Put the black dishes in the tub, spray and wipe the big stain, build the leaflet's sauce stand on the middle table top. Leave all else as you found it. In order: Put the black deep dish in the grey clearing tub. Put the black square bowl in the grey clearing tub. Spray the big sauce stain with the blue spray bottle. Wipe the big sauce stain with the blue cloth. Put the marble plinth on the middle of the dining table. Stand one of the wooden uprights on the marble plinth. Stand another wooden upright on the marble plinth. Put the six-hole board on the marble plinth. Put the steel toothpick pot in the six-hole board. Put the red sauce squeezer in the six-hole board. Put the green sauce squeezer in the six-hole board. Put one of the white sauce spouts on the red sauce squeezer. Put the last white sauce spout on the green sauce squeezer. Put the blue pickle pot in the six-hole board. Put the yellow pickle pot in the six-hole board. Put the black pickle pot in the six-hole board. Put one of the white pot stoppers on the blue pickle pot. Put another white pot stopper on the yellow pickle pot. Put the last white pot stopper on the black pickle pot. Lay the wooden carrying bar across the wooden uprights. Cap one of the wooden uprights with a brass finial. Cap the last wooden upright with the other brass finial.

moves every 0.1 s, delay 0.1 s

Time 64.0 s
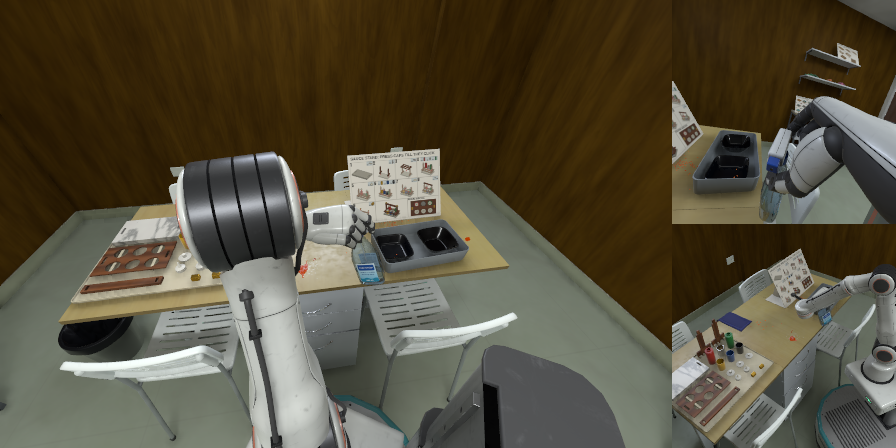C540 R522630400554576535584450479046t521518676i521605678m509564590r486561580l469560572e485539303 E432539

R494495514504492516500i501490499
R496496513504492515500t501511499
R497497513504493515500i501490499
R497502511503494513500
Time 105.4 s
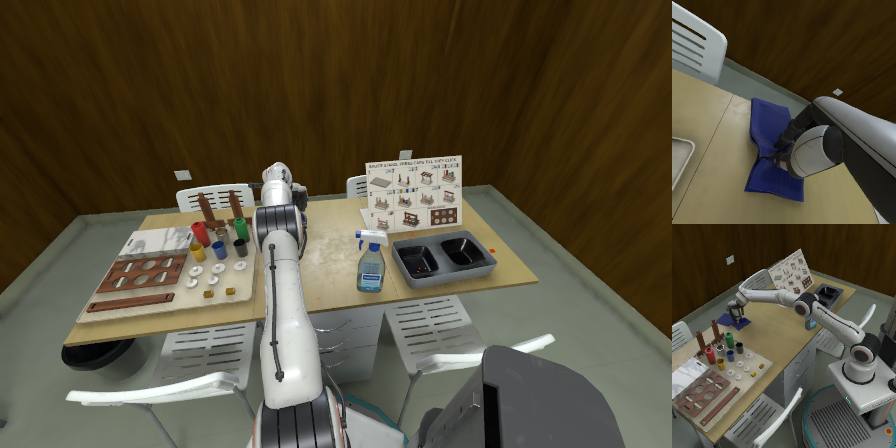C540 R453681491500600500513500599005t521554676i530580679m506580678r482580673l460580655e475594359 E432539

R501475499i500506499m500505500r500504499l501507500
R501473499t500498500i500501499
R500479499i500499500
R500488499
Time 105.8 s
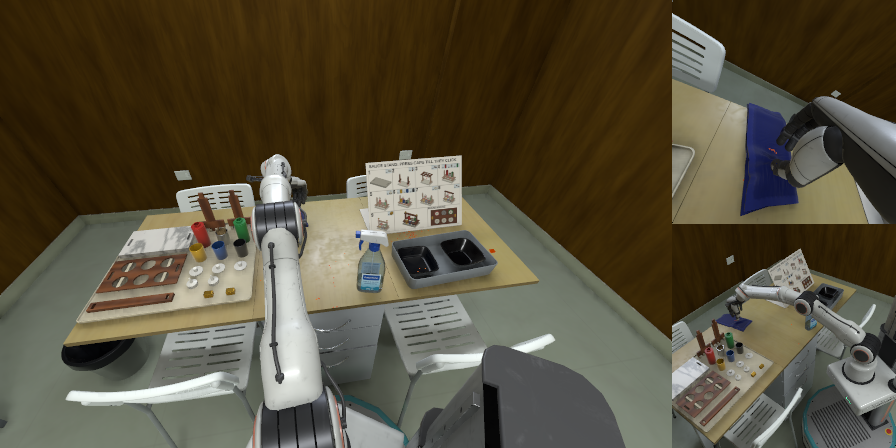C540 R453672491500600500513500599028t521542676i530591678m505591678r482591672l461593655e476591358 E432539

hold
hold
hold
hold
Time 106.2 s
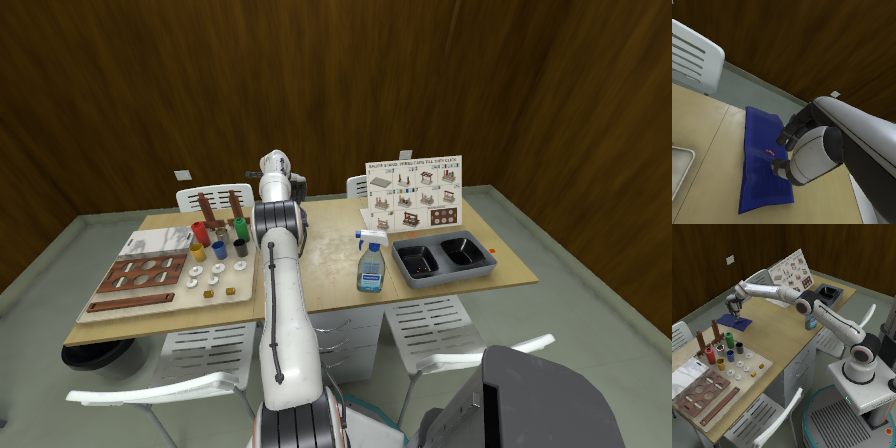C540 R453670491500600500513500599027t521543677i530591678m505591678r482591672l461593655e476590358 E432539

hold
hold
hold
Rt500499501i500503501
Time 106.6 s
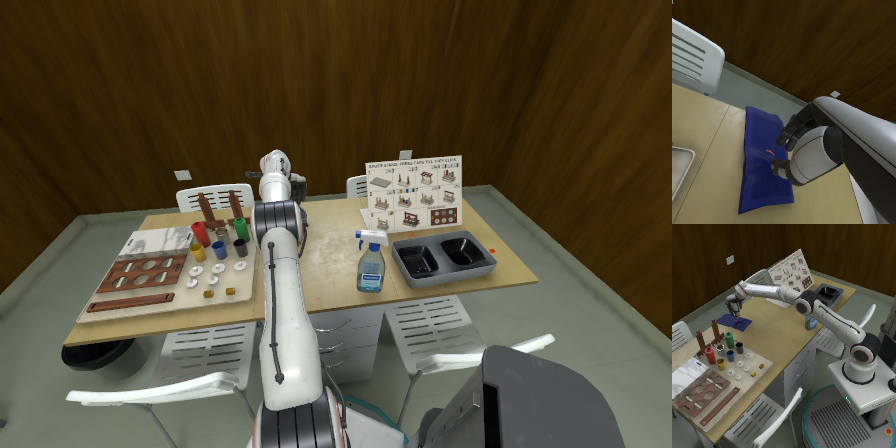C540 R453670491500600500513500599027t521543677i530591678m505591678r482591672l461593655e476590358 E432539

Rt500482503i501524501m500512501r500504501l500501500
Rt498450500i501558492m500543498r499527501l498514500
Rt498426486i500572480m500566488r499561492l495539496
Rt500426471i499566470m500575472r500578477l494566478
